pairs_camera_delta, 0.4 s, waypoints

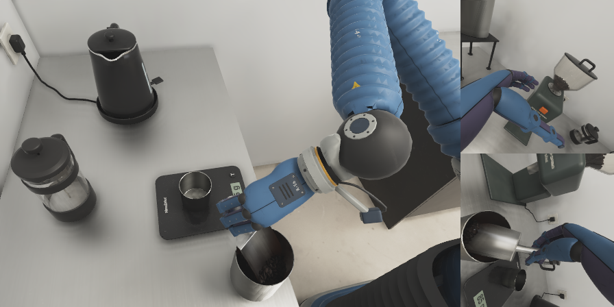R 20 98 496, -41 25 88, -77 43 -48, 4, tips 15 35 145, 22 59 143, 7 48 143, -10 50 138. L 107 221 130, -77 -32 56, 59 -69 41, 116, tips 15 27 139, 23 -111 142, 6 -111 142, -11 -112 137. Camera 641, 8 -61 -79

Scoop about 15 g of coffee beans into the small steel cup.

R: position x=+0 y=+1 z=+0 rotation rx=-0.1 ry=+0.0 rz=-0.1 grip=-3 thumb thumb_x=+0 thumb_y=+19 thumb_z=-3 index index_x=-2 index_y=-19 index_z=-8 middle middle_x=-1 middle_y=-4 middle_z=-2 ring ring_x=+0 ring_y=-4 ring_z=-2 | L: position x=+0 y=+0 z=+0 rotation rx=+0.0 ry=-0.1 rz=+0.0
